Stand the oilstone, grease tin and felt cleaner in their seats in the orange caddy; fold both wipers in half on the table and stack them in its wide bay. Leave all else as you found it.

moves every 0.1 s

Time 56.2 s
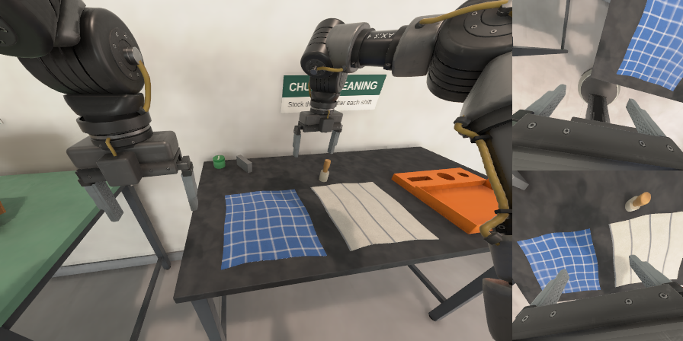C533 R545562368500600500598500520110e573495311 L458553296500600500598500520110e401487269

hold
R500498500 L500498500
R500492500e500492500 L500492500e500492500
R500483500e501483500 L500484500e500483500
R500475499e500476500 L500476499e500476500
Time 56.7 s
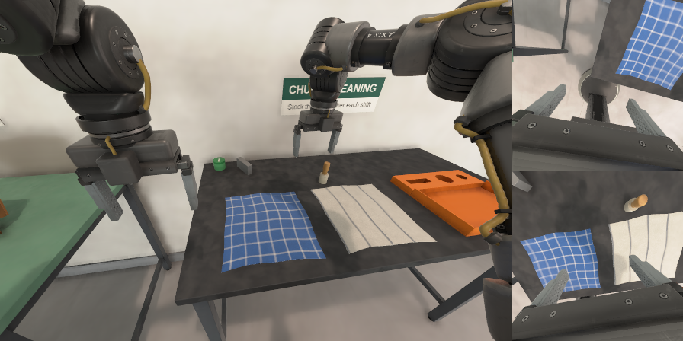C533 R545562368500600500598500520110e573496311 L458552296500600500598500520110e401488268

R500471499e497475499 L500471499e501474498
R500473499e497475499 L500472500e501475498
R500475500e498476499 L500474500e501476499
R500478500e500478500 L500478500e500478500
R500479501e500479500 L500479500e500479500
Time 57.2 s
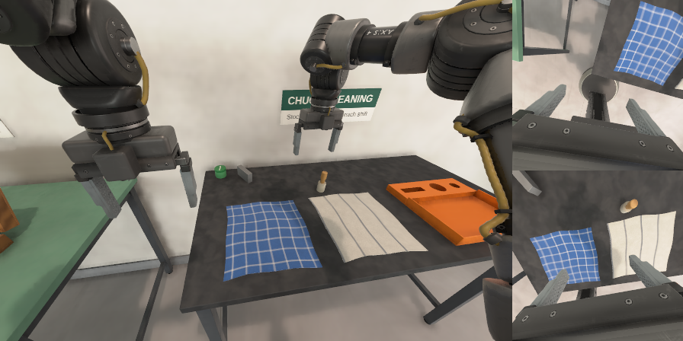C533 R545560367500600500598500520110e572496311 L458551296500600500598500520110e402487268

R500479500e500479500 L500479500e500479500
R500479500e500479500 L500479500e500479500
R500482500e503480501 L500483500e499480502
R500489500e504485502 L500490499e498486504
L500497500
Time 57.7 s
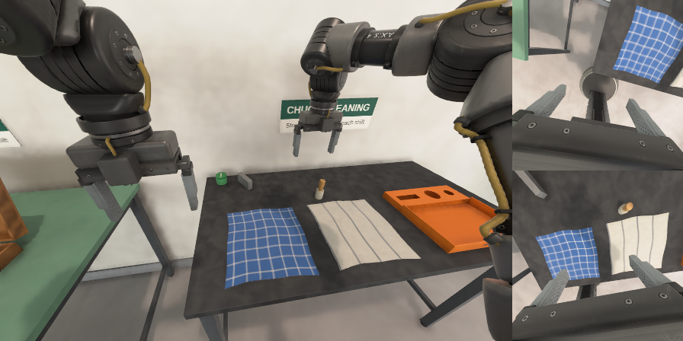C533 R545562368500600500598500520110e573496311 L458553296500600500598500520110e401487269

hold
hold
hold
hold
B500500499
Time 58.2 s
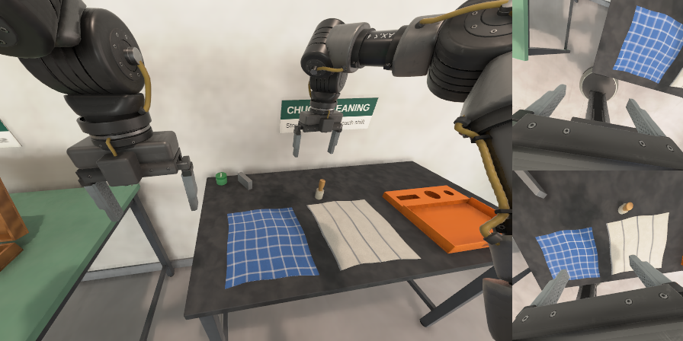C533 R545562368500600500598500520110e573495311 L458553296500600500598500520110e401487269

B498500492
B495500480
B491500466
R503499498 L503499498 B487501454
R504499498 B484501442
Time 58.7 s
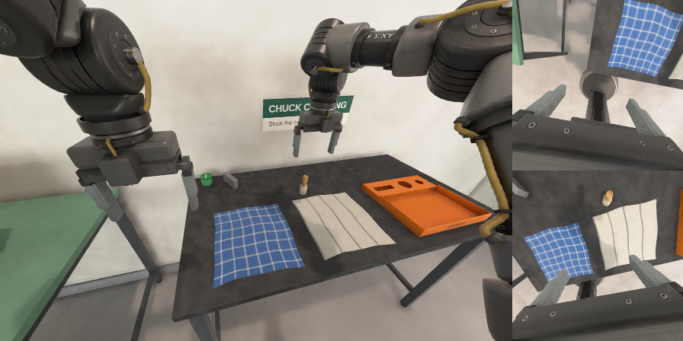C533 R545562367500600500598500520110e571495313 L458553296500600500598500520110e400487267

L502499499 B482501433
B480501427
L500500500 B478501422
B478502420
R501499498 B478502419
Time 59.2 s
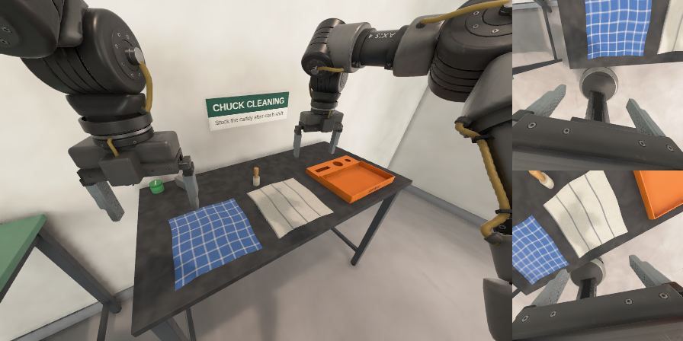C533 R546562367500600500598500520110e570495314 L458553296500600500598500520110e400487267

B479502424
B481501431
R498499500 B483501438
B486501448
R497500501 B489501459
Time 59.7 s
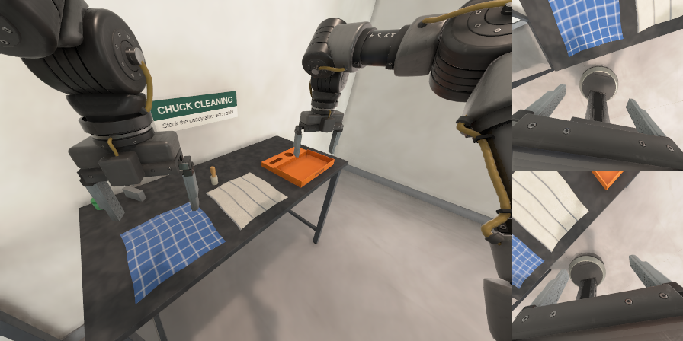C533 R546562367500600500598500520110e572495313 L458553296500600500598500520110e401487268

L499500500 B493500473
B496500486
R497500501 L497500500 B503500494
B515500495
B529500490
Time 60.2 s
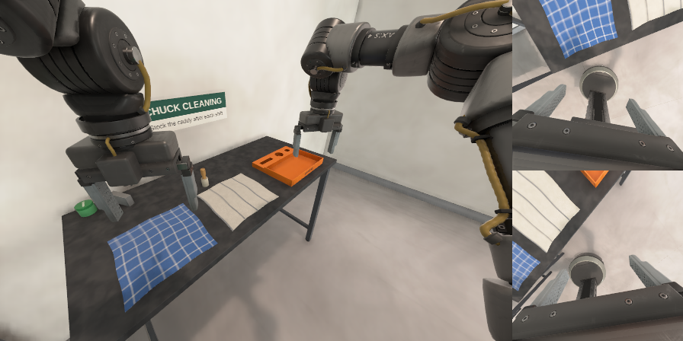C532 R545561368500600501598500520110e573495312 L458552296500600501598500520110e402487269

B541500485
B551499482
B560499479
B565499478
L500500500 B566499478
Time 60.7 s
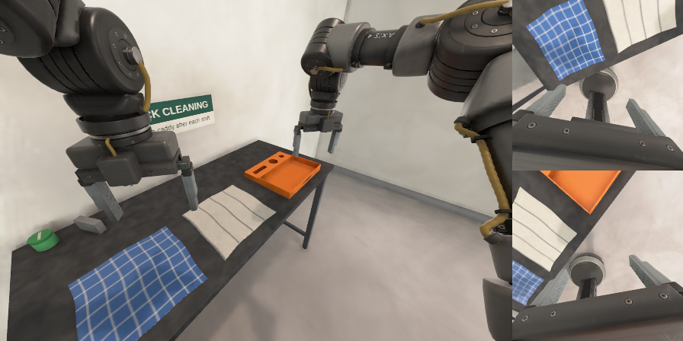C533 R545562368500600500598500520110e573495309 L458553296500600500598500520110e401487265

B563499478
R501500499 B559499480
L501499499 B550499483
R500499498 B539499486
B526500491
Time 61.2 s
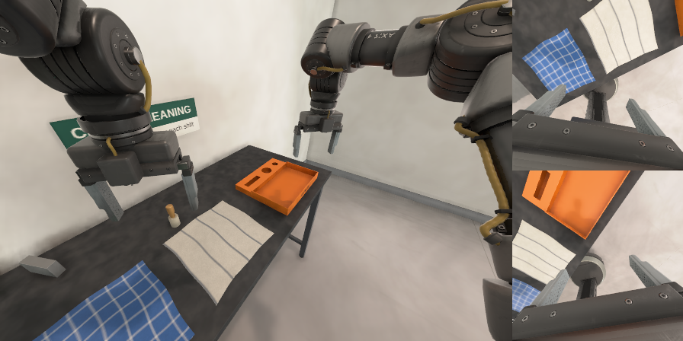C533 R545562367500600500598500520110e573495309 L458553296500600500598500520110e401487266

B512500497
hold
hold
hold
hold
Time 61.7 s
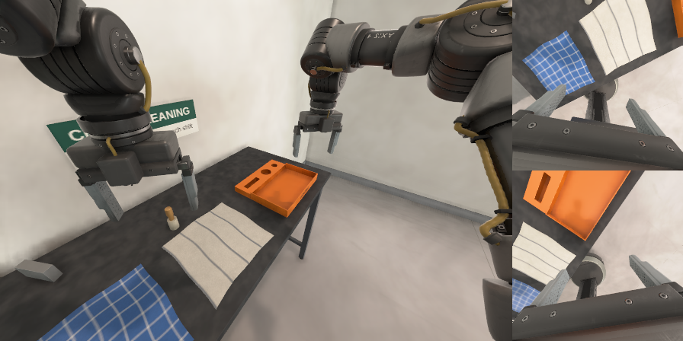C533 R545562368500600500598500520110e573495312 L458552296500600500598500520110e401487269

hold
hold
hold
hold
hold
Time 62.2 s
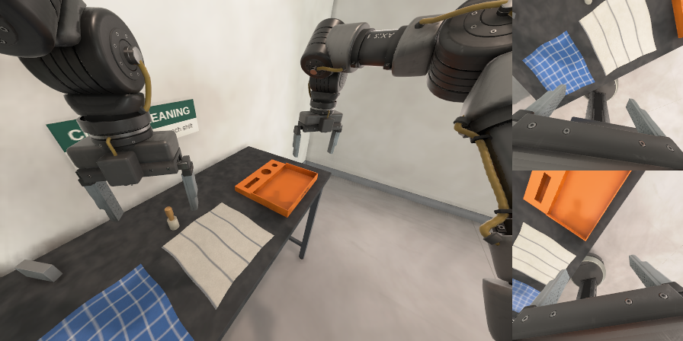C533 R545562368500600500598500520110e573495312 L458552296500600500598500520110e401487269

hold
L485509502500495500500e487501493
L468517504500489500500e475501485
L455523505500485500500e468501477
L449526505500484500500e469501474
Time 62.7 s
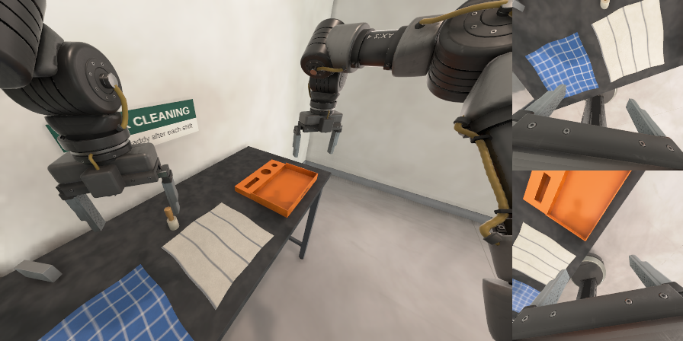C533 R545562368500600500598500520110e573495311 L445560298500600500594500534110e394487264

L448527505500483500500e472501473
L450527506500483500500e473505478
L450526506500483500500e471512486
L449527506501483500460e469519492
L448528506501482500460e469523493
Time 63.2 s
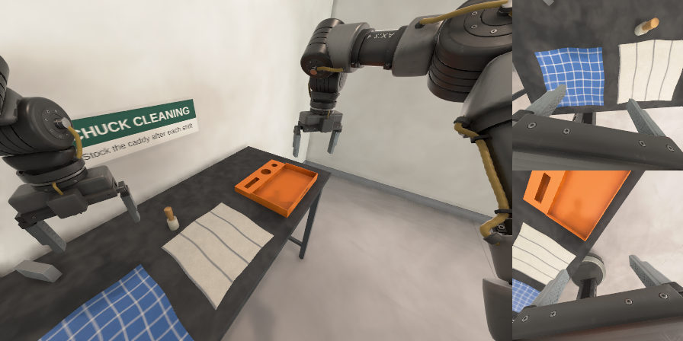C533 R545562368500600500598500520110e573495311 L419574301500600500579500561103e379492255

L448528506500482501460
L449527506500483501460
L450526507500483501500
L449528506500483500500
L448528506500482501500
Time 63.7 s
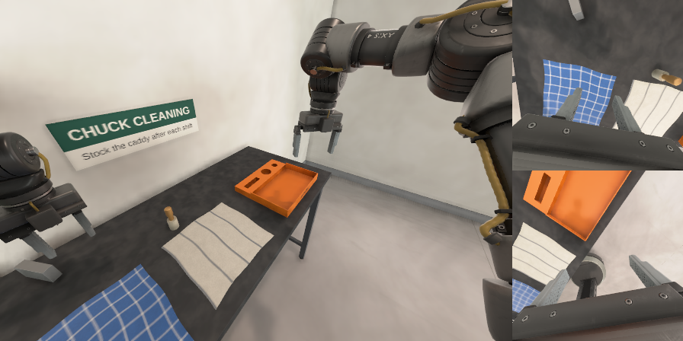C533 R545562368500600500598500520110e573495311 L394587304501600499558500582056e365504251

L447528506501482501500e481522493
L448527507501483501500e484520494
L449527507501483501500
L449527507500483501500
L448528507500482501500
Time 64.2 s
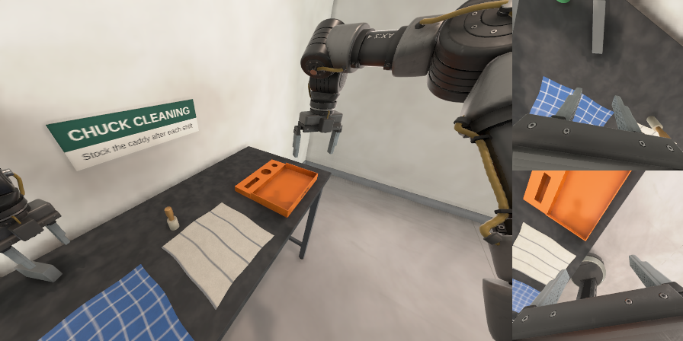C533 R545562368500600500598500520110e573495311 L368602307500600500531500595056e356516249

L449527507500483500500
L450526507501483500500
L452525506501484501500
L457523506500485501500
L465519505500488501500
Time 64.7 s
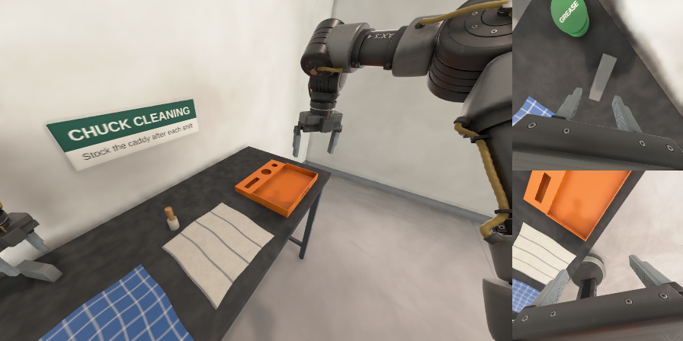C533 R545562368500600500598500520110e573495311 L344615309501600499503501600056e353526251

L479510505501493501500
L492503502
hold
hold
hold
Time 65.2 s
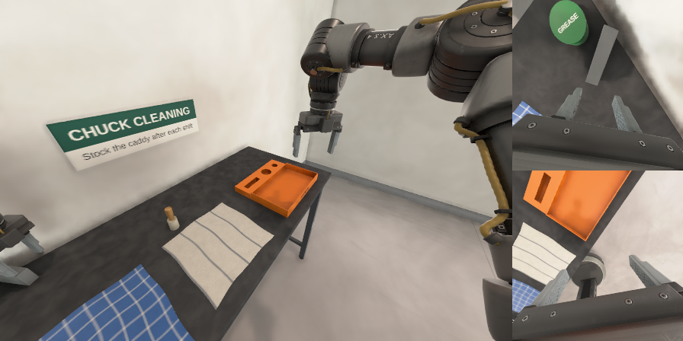C533 R545562368500600500598500520110e573495312 L340616310500600500499500600056e352529252

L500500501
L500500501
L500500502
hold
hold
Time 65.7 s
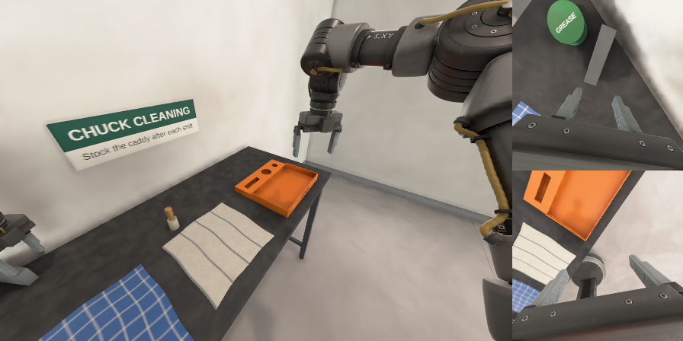C533 R545562368500600500598500520110e573495311 L340616311500600500499500600056e353529253

hold
L490501497500498500500
L480503493500495500500
L473506491500493500500
L475509492500494500500
L483515495500496500500
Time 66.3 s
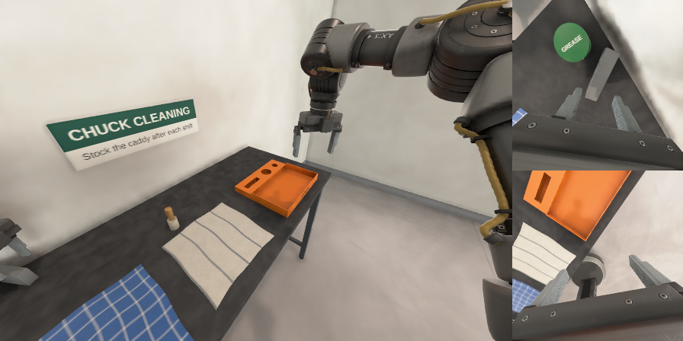C533 R545562368500600500598500520110e573495311 L331619308500600500491500600056e352531252

L493519498
L498519499
L499515500500500500460
L500509500500500500460e498509500
L500504500500500500460e498508499
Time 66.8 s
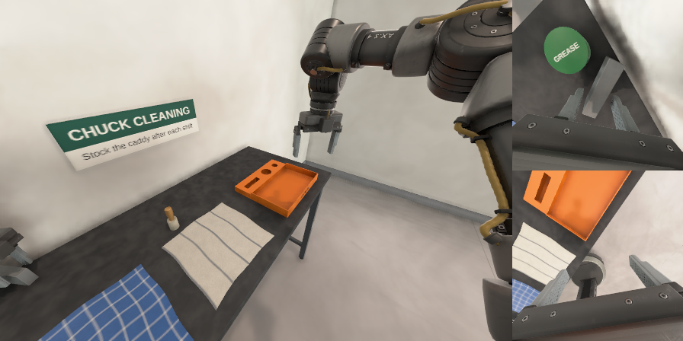C533 R545562368500600500598500520110e573495311 L329627307500600500490500599044e351536253

L500501500500500500460
L500500501500500500470
hold
L501500500
hold
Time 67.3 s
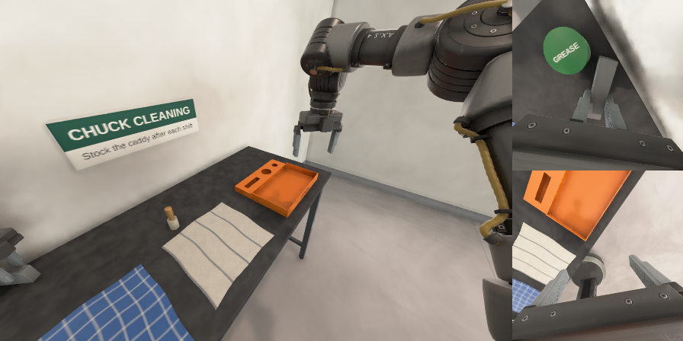C533 R545562368500600500598500520110e573495311 L329627307500600500490500599025e351537253

hold
hold
L510485501500496501500
L520470503500492501500
L531459510500488500500
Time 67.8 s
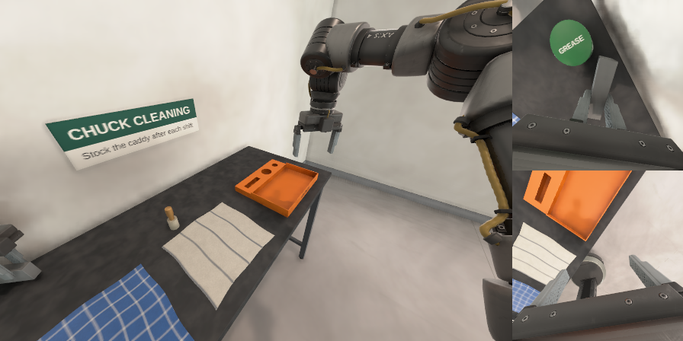C533 R545562367500600500598500520110e573495311 L333622308500600500484500599025e351534251

L539459516500485500500
L544464524500483500500
L544470528500483500500
L544473530500483500500e522480526
L545474530500483500500e526477527
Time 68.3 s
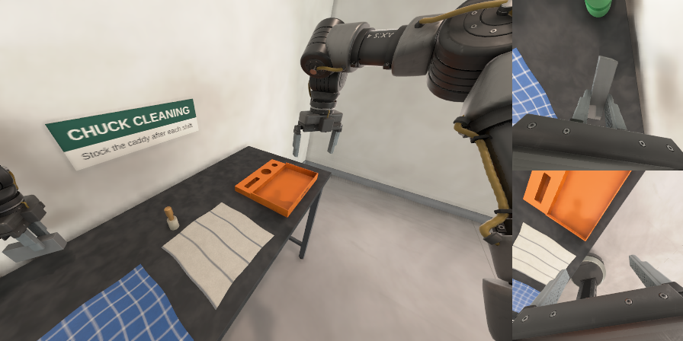C533 R545562367500600500598500520110e573495311 L353605319500600500458500591025e358525259

L547475530500483500500e528478528
L547477529500483500500e530480528
L547481530500482500500e531484528
L549485531500482500500e534486528
L550491530500482500500e535490528
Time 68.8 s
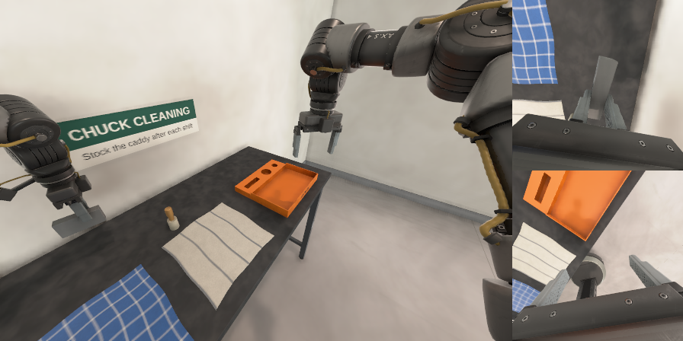C533 R545562367500600500598500520110e573495311 L377596334500600500432500573025e373516274

L551495529500483500500e536495528
L551498528500483500500e536501529
L551499529501482500500e539501529
L552499530501482500500e544499528
L551499529500483500500
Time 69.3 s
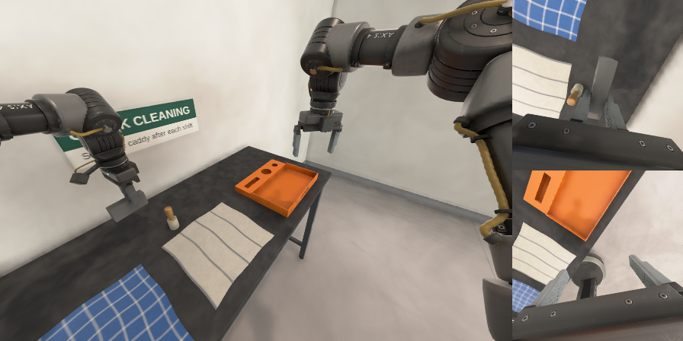C533 R545562367500600500598500520110e573495311 L403594349500600500413500549025e393515288

L550498528500483501500
L548498527500483501500
L543499524500485500500e549507519
L536499520501488500500e543506514
L521499512501493500500e525504507
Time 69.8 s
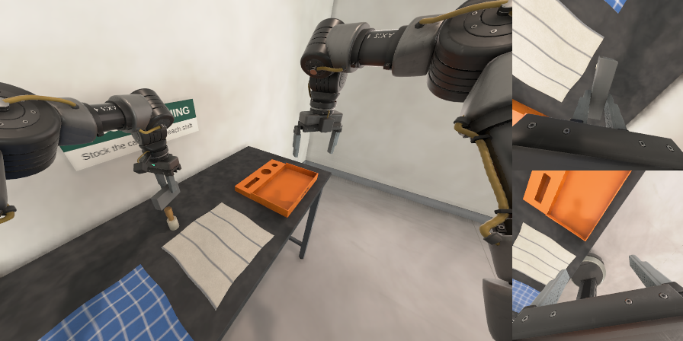C533 R545562367500600500598500520110e573495311 L425594362500600500403500524025e417519299

L509499504
hold
hold
hold
hold
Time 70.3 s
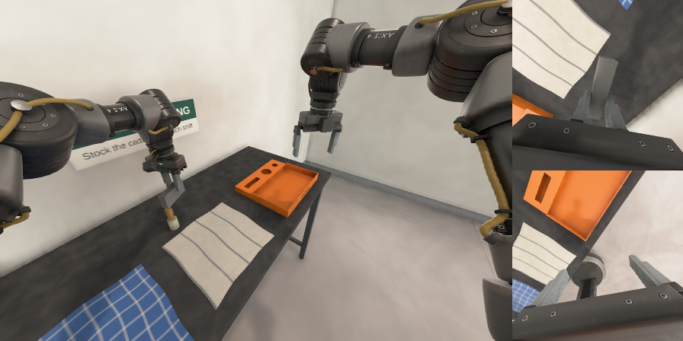C533 R545562367500600500598500520110e573495311 L428594363500600500402500521025e420520300

hold
L500498498
hold
hold
hold
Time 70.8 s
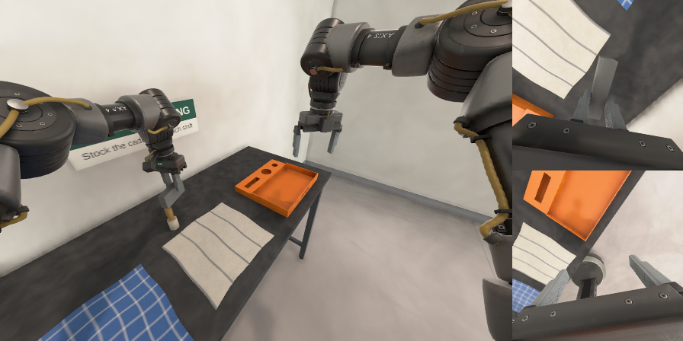C533 R545562368500600500598500520110e573495311 L428594363500600500402500522025e419519300

hold
B503500496
B510500485
L500499500 B522499468
R502502502 L502500502 B533499451
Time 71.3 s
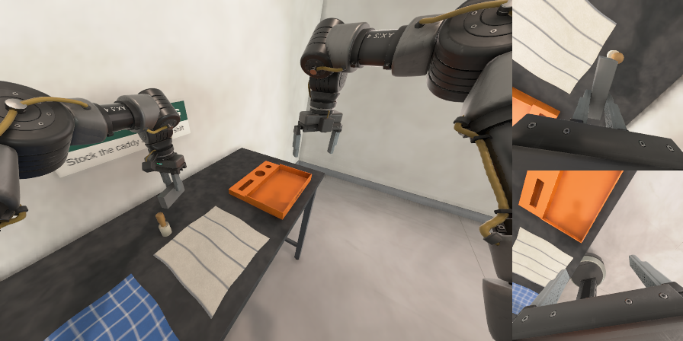C532 R545561368500600501598500520110e572495312 L428594364501600501402500522025e418519298

R504503504 L504501505 B541498439
B547497430
R503500501 B550497426
L502498498 B549497429
B544497436
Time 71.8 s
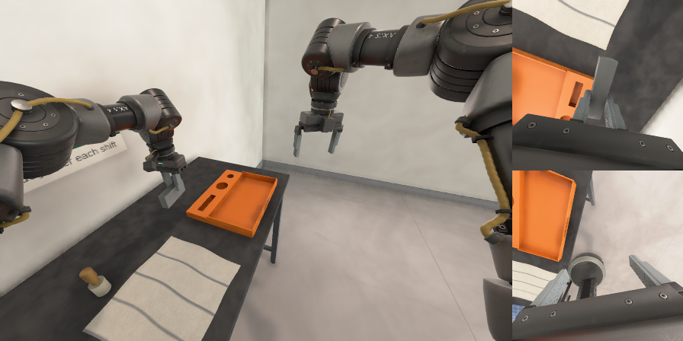C533 R546562367500600500598500520110e571495310 L428594363500600500402500522025e418519295

B538498444
B529499458
R499499497 L499497497 B518499475
L498497496500500500500
R497497496 L496497495
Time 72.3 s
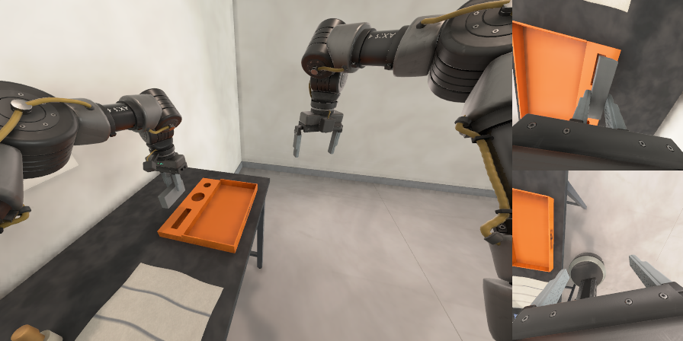C533 R545562367500600500598500520110e573495310 L428594363500600500402500522025e419519299

hold
hold
hold
R501501501
hold
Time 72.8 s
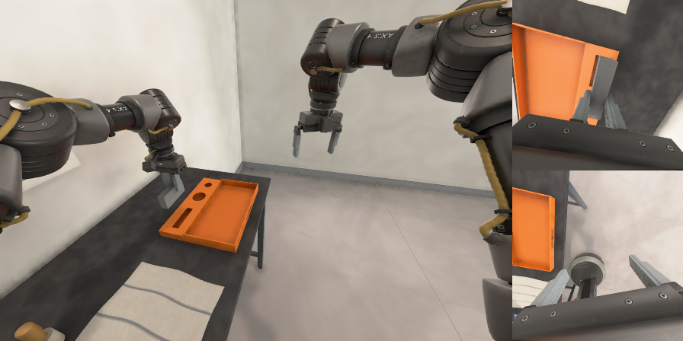C533 R545562367500600500598500520110e573495311 L427594363500600500402500522025e419519300

hold
hold
hold
L502513500
L504526500
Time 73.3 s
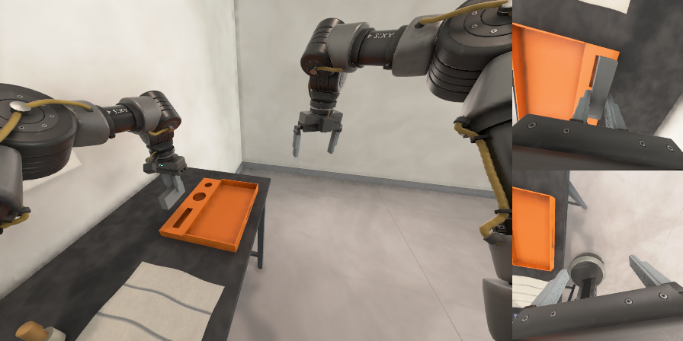C533 R545562367500600500598500520110e573495311 L428597363500600500402500522025e419520300

L504536499500501500500
L503535500
L503532500
L503527499
L502520499
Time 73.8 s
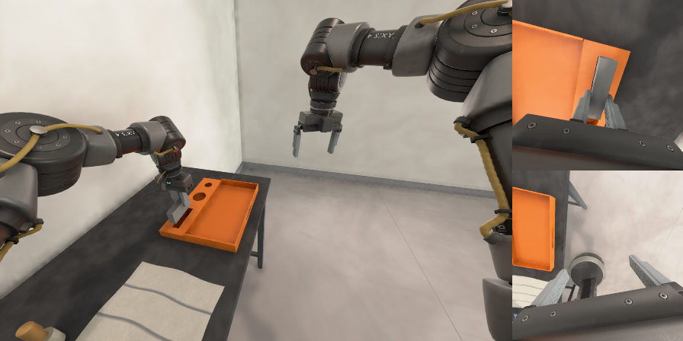C533 R545562367500600500598500520110e573495311 L429614363500600500403500522025e415530303

L501515499
L500507499
hold
L500499500
hold
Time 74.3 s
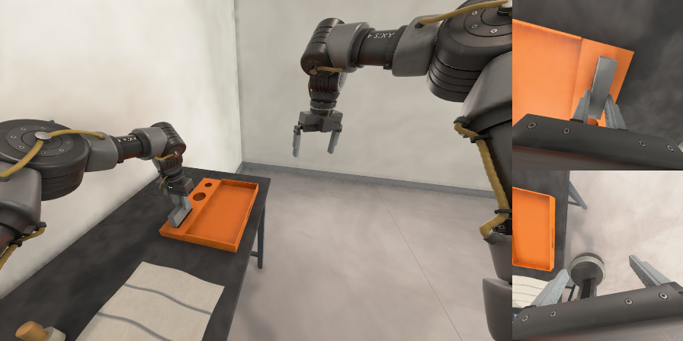C533 R545562367500600500598500520110e573495311 L429617363500600500403500522025e414532304

hold
hold
L500500501500501500500
L501501502
L501502502
L501502501
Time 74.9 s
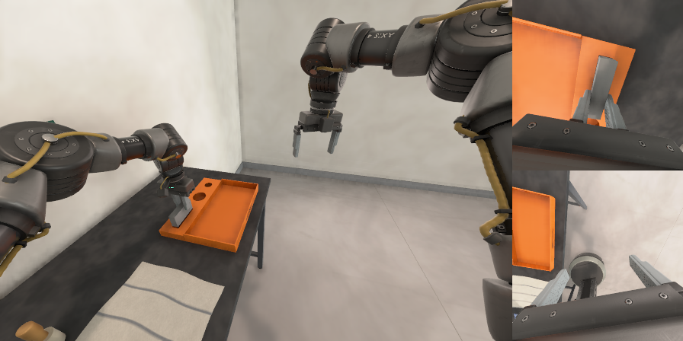C533 R545562367500600500598500520110e573495311 L430618364500600500403500523025e415533304

L500503500
L500503499
L499504499
L500504499
hold
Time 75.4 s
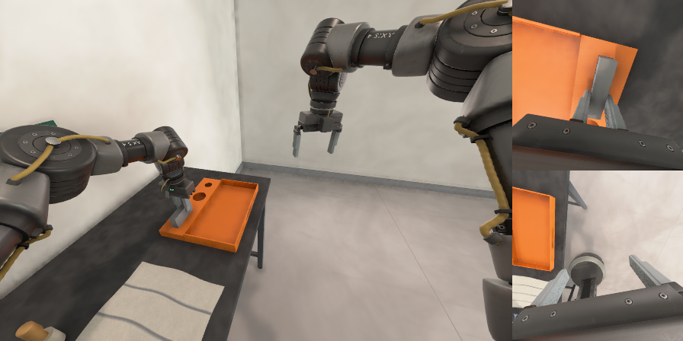C533 R545562367500600500598500520110e573495311 L430620364500600500403500523025e415535304

L500500500
hold
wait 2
L500504499
L500509499
L500511499
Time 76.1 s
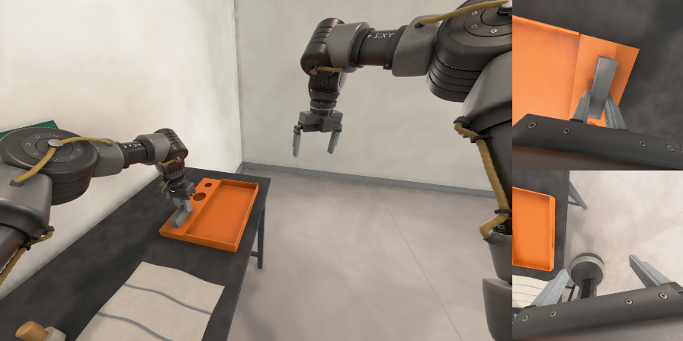C533 R545562367500600500598500520110e573495311 L429623364500600500403500523025e415536305

L500509500500500500527
L500506500
hold
L500500499
hold
